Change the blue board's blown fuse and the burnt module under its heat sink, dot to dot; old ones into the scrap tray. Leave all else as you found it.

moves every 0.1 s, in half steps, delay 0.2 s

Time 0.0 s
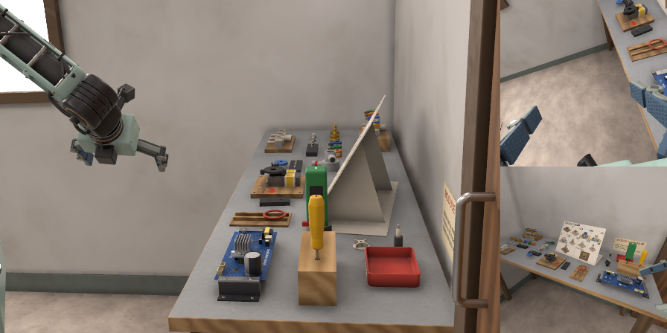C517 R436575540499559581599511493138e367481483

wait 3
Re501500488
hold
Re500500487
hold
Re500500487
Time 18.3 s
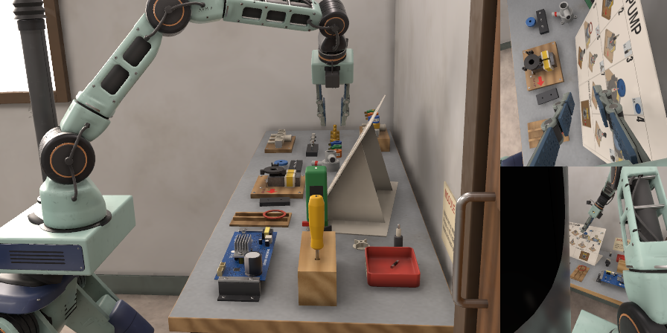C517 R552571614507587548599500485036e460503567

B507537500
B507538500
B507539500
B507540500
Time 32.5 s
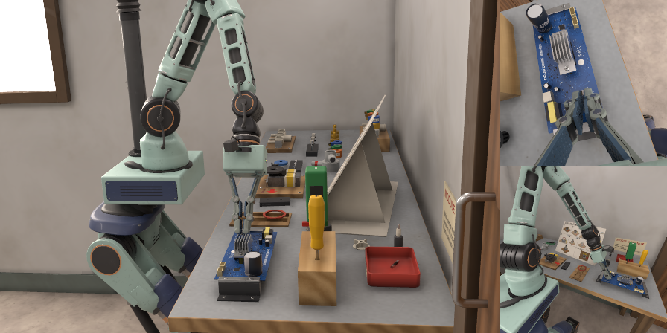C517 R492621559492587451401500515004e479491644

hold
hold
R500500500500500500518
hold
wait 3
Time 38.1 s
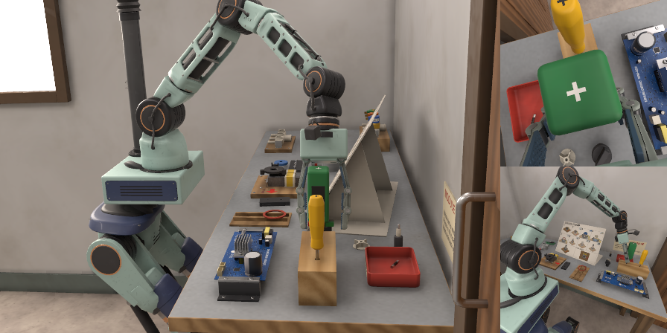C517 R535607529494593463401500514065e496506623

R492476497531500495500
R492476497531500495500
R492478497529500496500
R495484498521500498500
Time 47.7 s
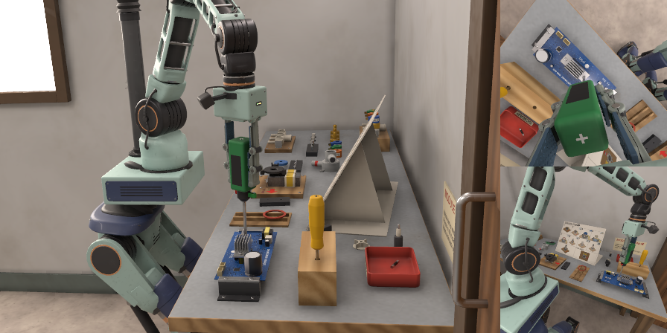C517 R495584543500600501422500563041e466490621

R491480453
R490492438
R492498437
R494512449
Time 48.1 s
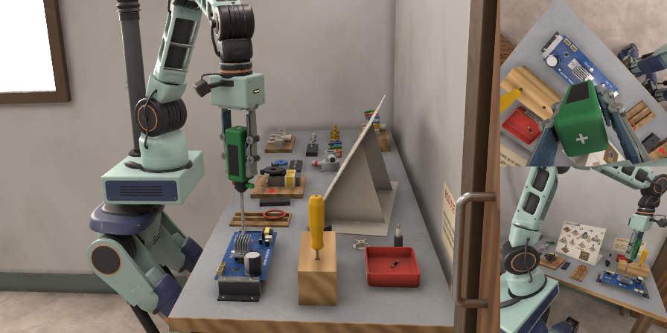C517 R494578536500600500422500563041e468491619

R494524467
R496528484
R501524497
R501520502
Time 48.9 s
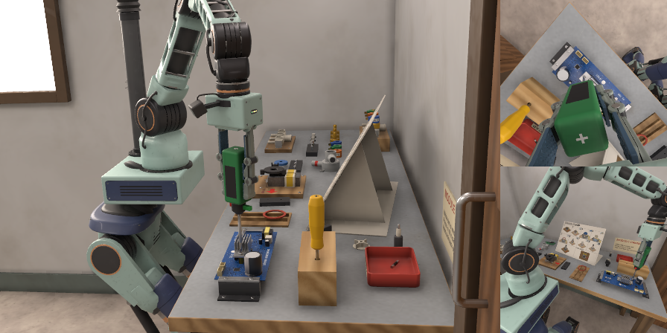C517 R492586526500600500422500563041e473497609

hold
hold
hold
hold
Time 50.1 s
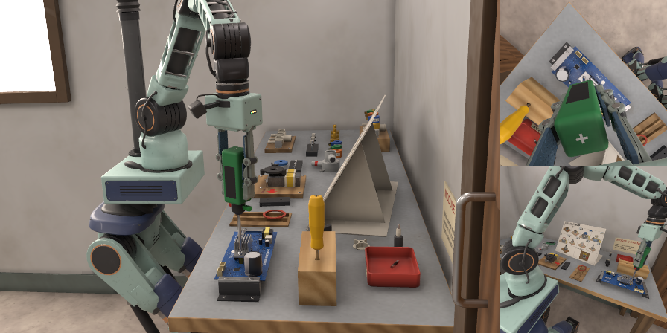C517 R492586526500600500422500563041e473497609

R502514499
hold
R500514500
R499514498
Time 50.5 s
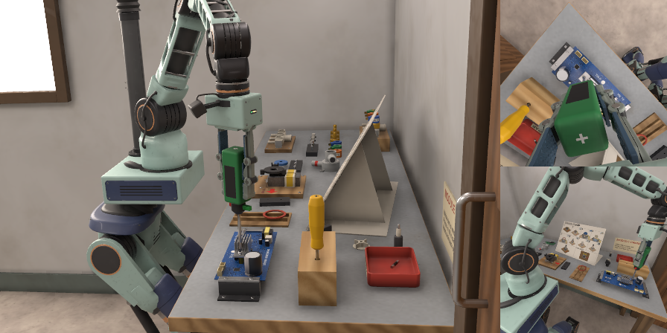C517 R492586526500600500422500563041e473497609

hold
hold
R500514500
hold
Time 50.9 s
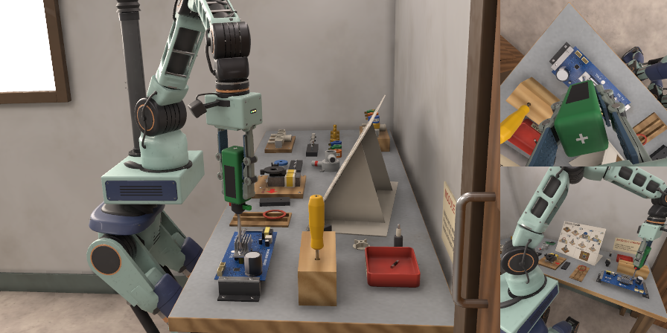C517 R492585526500600500422500563041e473497609

hold
R501514497
hold
hold
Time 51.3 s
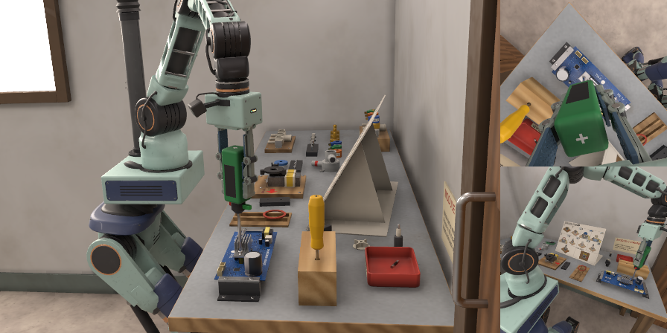C517 R492585526500600500422500563041e472497609

R500514500
hold
hold
hold
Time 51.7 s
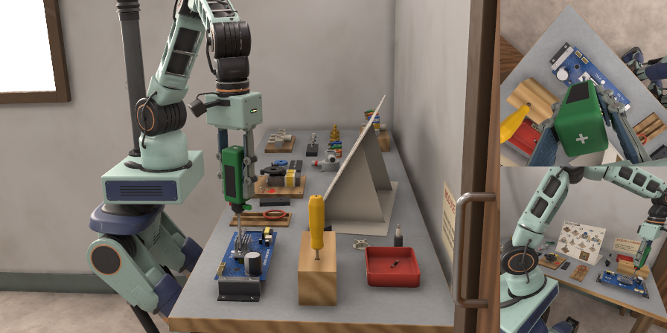C517 R492585526500600500422500563041e473497609

hold
hold
hold
hold
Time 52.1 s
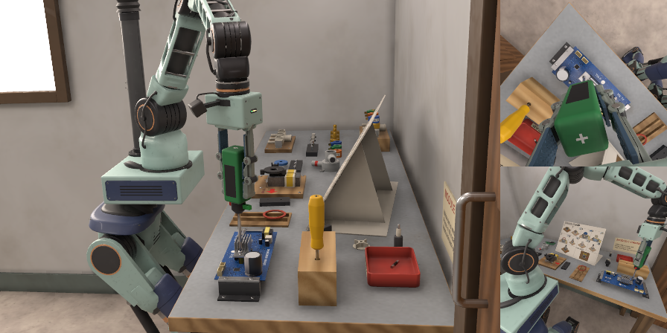C517 R492585526500600500422500563041e473497609

hold
hold
hold
hold
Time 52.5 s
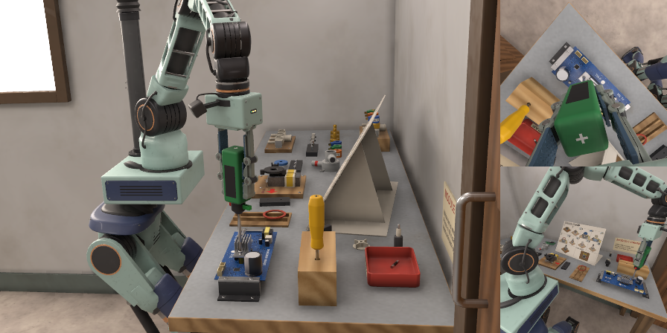C517 R492585526500600500422500563041e473497609

hold
hold
hold
hold
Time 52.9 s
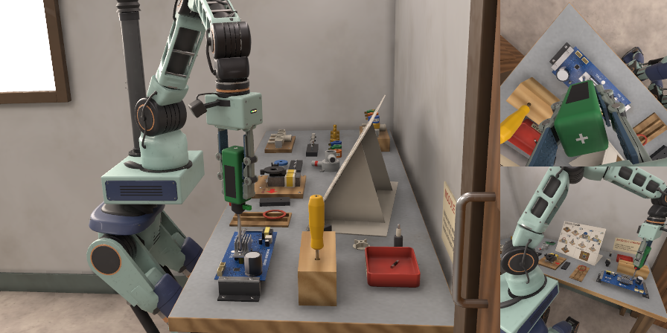C517 R492585526500600500422500563041e473497609

hold
hold
hold
hold
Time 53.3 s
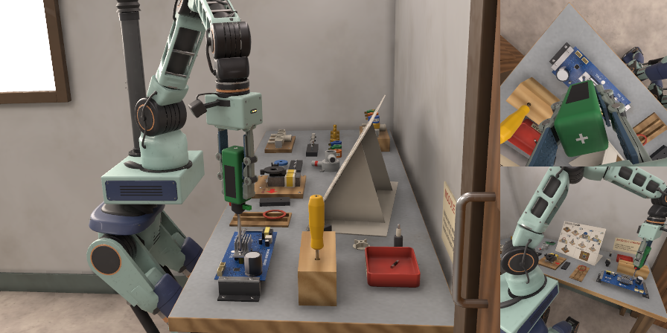C517 R492585526500600500422500563041e473497609

hold
hold
hold
hold
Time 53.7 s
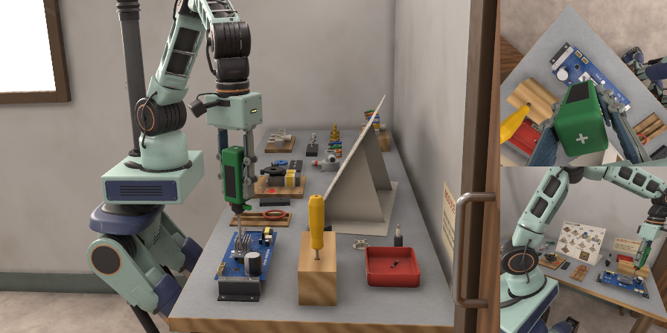C517 R492585526500600500422500563041e473497609

hold
hold
hold
hold
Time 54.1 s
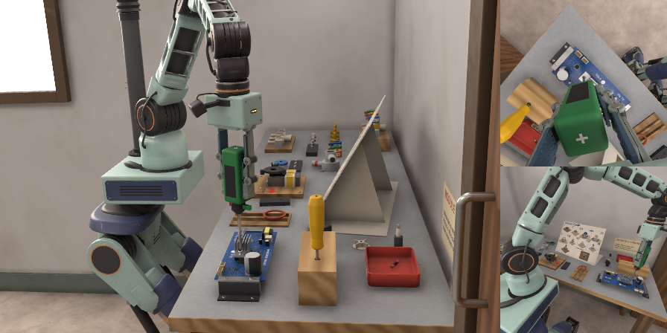C517 R492585526500600500422500563041e473497609

hold
hold
hold
hold
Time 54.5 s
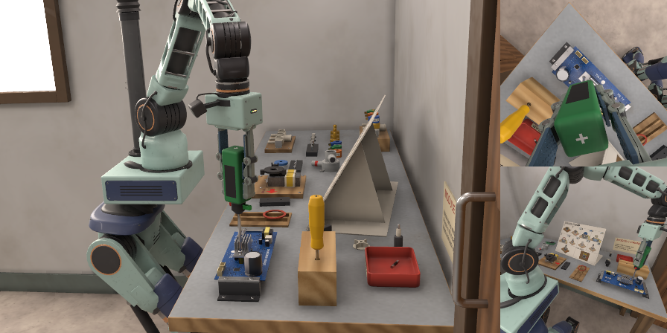C517 R492585526500600500422500563041e473497609

hold
hold
hold
hold
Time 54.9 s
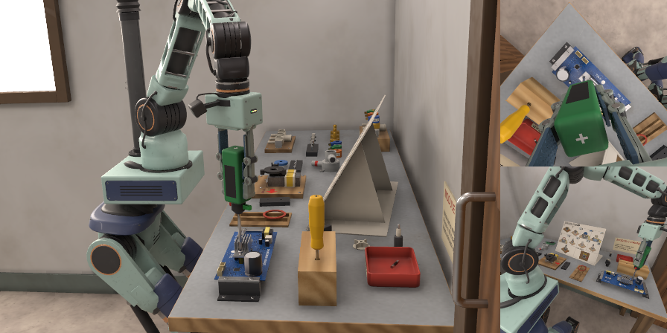C517 R492585526500600500422500563041e473497609

hold
hold
hold
hold
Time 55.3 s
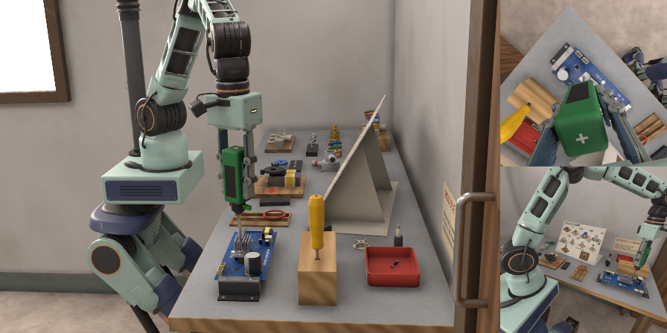C517 R492585526500600500422500563041e473497609

hold
hold
hold
hold
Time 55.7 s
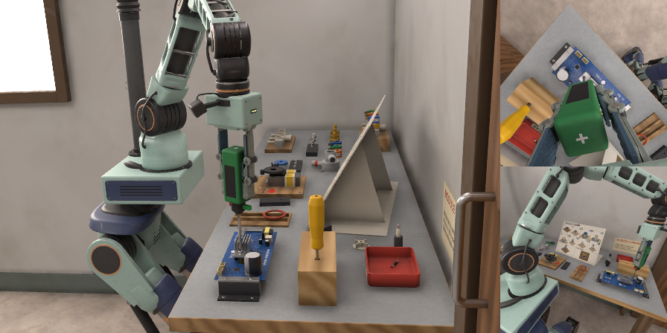C517 R492585526500600500422500563041e473497609

hold
hold
hold
hold
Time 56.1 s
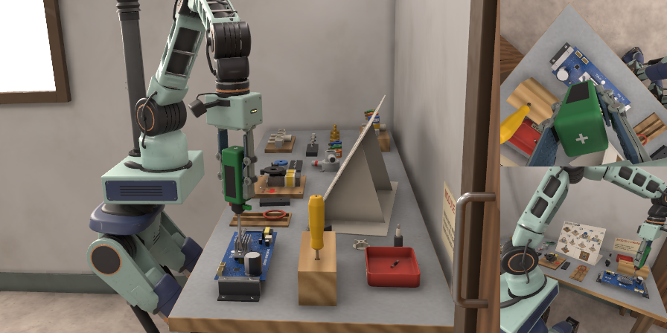C517 R492585526500600500422500563041e473497609

hold
R500500500
R500488500
R500468500
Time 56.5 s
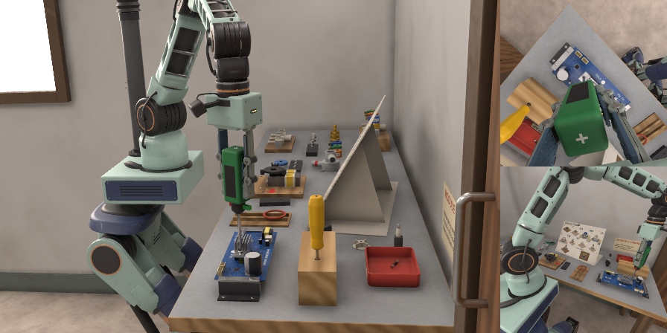C517 R492585526500600500422500563041e473497609

R504452500500498500500
R526444498500490500500
R554442494500480500500
R578448493500470500500
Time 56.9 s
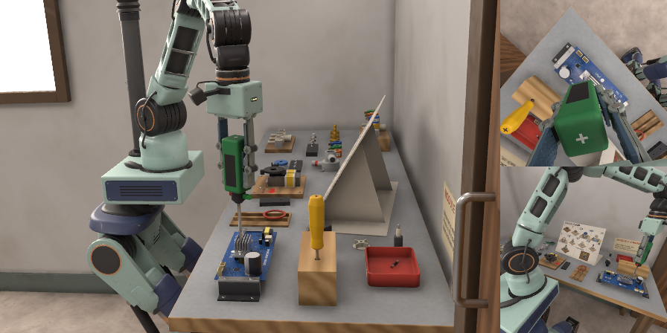C517 R493578526500600500421500562041e471496610

R590460496499464498500e535528481
R596480502499462498500
R596496506497462499500
R589514510497466499500
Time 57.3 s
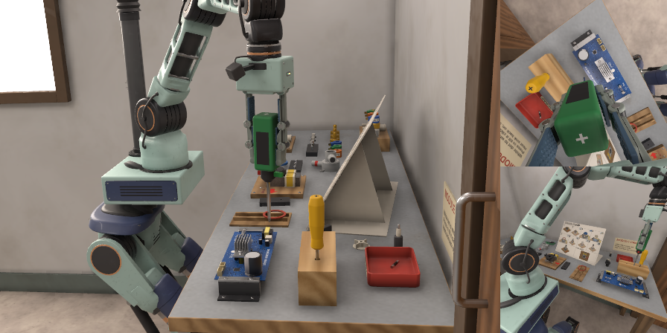C517 R510569525500600500409500542041e476500607

R576526512499470498500
R557524510499478498500
R539518509499486498500
R518508504501492497500
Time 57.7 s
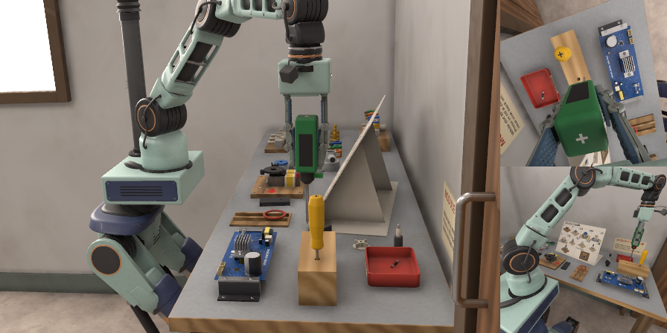C517 R527572527500600499402500520041e484506604

hold
R497498499500500500500
R498498501
R501500502
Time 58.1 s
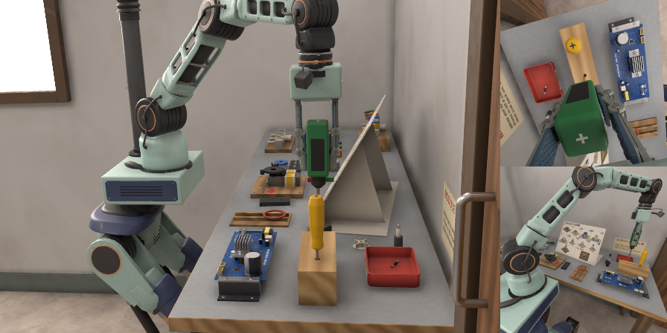C517 R532574528501600499401501513041e486508603

R498512501
R498522501
R499528503
R499530503
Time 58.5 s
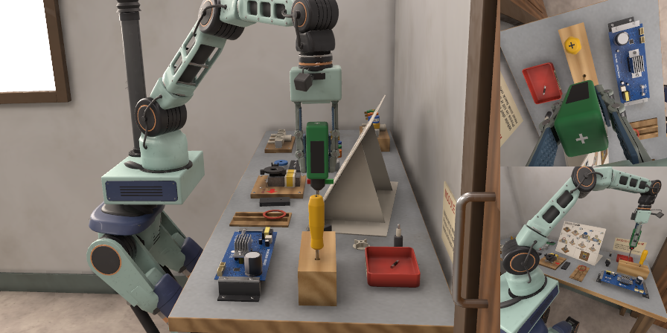C517 R532575528501600499401501513041e486508603

R500530500
R500532500
R500538500
R498542501
